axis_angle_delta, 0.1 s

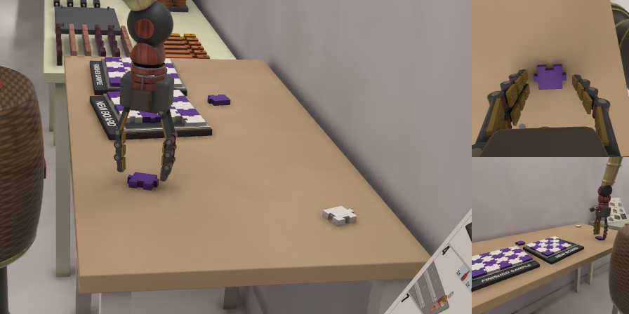R 372 -175 41, 0 0 -100, -89 45 0, 75. Base. Camera 59 -1533 659, 32 86 -39, 95 -31 9

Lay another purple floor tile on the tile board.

position: 0.0 0.0 -0.5
base: 0.0 0.0 0.0
